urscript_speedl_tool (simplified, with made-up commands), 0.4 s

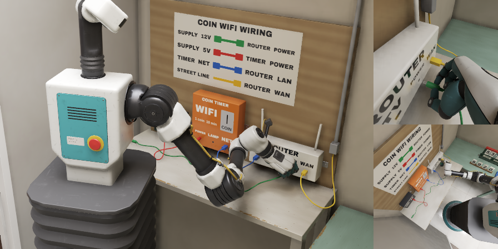R 397 903 1581, 24 87 44, 87 1 -50, 2, tips 18 34 106, 18 57 108, 7 44 65, -10 43 58, -22 41 52. Base. Camera 969, 1 41 91, 100 -2 0

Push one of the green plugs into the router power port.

speedl(in_tool([0.014, 0.002, 0.009, 0.00, -0.02, -0.01]), a=5)
rq_move(255)
set_thumb([0.000, 0.000, 0.000])
set_index([0.000, 0.000, 0.000])
set_middle([0.000, 0.000, 0.000])
set_ring([0.000, 0.000, 0.000])
set_little([0.000, 0.000, 0.000])
set_base([0.000, 0.000, 0.000])
